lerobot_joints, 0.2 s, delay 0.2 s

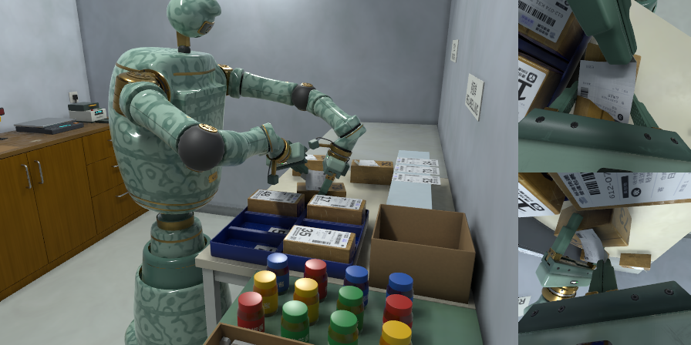R joints 82 35 -97 122 48 -43 27, 440 39 121, 34 73 -59, -93 15 -35, 0. L joints 89 14 -98 67 139 -104 -82, 487 57 51, -39 -10 -92, -24 97 0, 81. Torso joints 291. Base. Camera 713 -1088 475, -33 90 -30, 94 34 -2
{"right_j1.pos": 82.3, "right_j2.pos": 35.2, "right_j3.pos": -97.0, "right_j4.pos": 122.0, "right_j5.pos": 47.7, "right_j6.pos": -42.8, "right_j7.pos": 27.4, "right_grip.pos": 0, "left_j1.pos": 88.8, "left_j2.pos": 13.9, "left_j3.pos": -97.6, "left_j4.pos": 67.0, "left_j5.pos": 139.1, "left_j6.pos": -104.1, "left_j7.pos": -82.0, "left_grip.pos": 74, "t1.pos": 291.3, "forward.pos": 0.0, "left.pos": 0.0, "turn_left.pos": 0.0}

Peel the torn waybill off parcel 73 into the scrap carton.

{"right_j1.pos": 82.6, "right_j2.pos": 35.2, "right_j3.pos": -97.0, "right_j4.pos": 122.1, "right_j5.pos": 48.0, "right_j6.pos": -42.9, "right_j7.pos": 27.5, "right_grip.pos": 0, "left_j1.pos": 88.7, "left_j2.pos": 13.9, "left_j3.pos": -97.7, "left_j4.pos": 67.0, "left_j5.pos": 138.9, "left_j6.pos": -104.1, "left_j7.pos": -82.2, "left_grip.pos": 69, "t1.pos": 291.1, "forward.pos": 0.0, "left.pos": 0.1, "turn_left.pos": 0.0}
